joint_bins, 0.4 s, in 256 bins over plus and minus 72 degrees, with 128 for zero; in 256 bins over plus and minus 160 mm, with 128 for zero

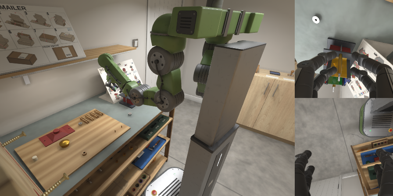R joints 73 -48 77 87 115 154 -48, 164 -463 90, 0 0 -100, 0 100 0, 126, tips 18 -74 147, 18 74 147, -18 74 147, -18 -74 147. L joints 9 -12 75 58 150 143 -27, 535 164 175, 19 -39 -90, 89 45 -1, 29, tips 18 23 146, 18 -22 147, -18 -22 146, -18 22 146. Torso joints 762. Base. Camera -328 650 635, 66 -58 -48, -65 -76 3

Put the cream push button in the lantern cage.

128 128 128 128 128 128 128 255 128 128 128 128 128 128 128 128 128 128 128 128 146 118 130 135 122 128 128 60 128 128 128 128 128 128 128 128 128 128 128 128 128 128 128 128
